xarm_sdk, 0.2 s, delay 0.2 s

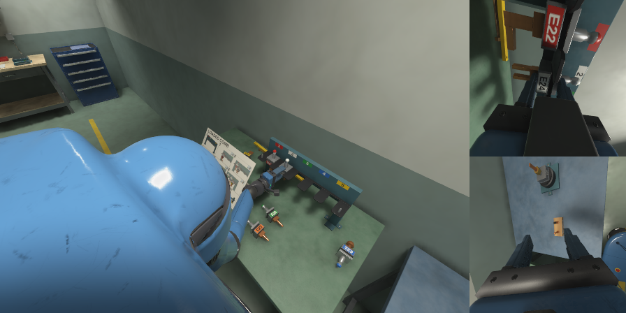R 456 -375 330, 51 -22 -83, -85 -22 -47, 63. L 643 498 189, 100 8 0, 0 0 100, 42. Base. Head 57 42. Camera 78 72 905, 40 62 -67, 84 -54 0
right.set_servo_cartesian([455.5, -374.6, 330.1, -150.4, -17.7, -85.1])
right.set_gripper_position(568)
left.set_servo_cartesian([643.1, 498.2, 188.9, 89.9, 0.0, 94.9])
left.set_gripper_position(378)
base.move(0.0, 0.0, 0.0)
head.move(57.4, 42.3)

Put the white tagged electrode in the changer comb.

right.set_servo_cartesian([453.7, -375.7, 330.4, -150.4, -17.6, -85.1])
left.set_servo_cartesian([647.1, 497.5, 192.5, 88.9, 0.0, 94.8])
left.set_gripper_position(287)
